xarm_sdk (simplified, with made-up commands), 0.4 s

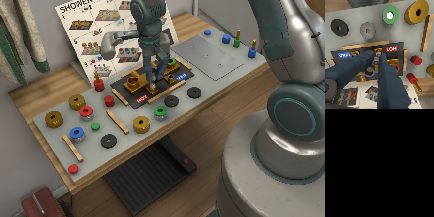R 513 70 99, 1 3 -100, 37 93 3, 14. Camera -152 469 773, 57 -38 -73, -58 -81 -4
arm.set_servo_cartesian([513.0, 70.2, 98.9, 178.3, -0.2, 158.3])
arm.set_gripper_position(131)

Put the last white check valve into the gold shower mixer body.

arm.set_servo_cartesian([511.6, -6.1, 100.1, 178.4, -0.1, 181.8])
arm.set_gripper_position(65)
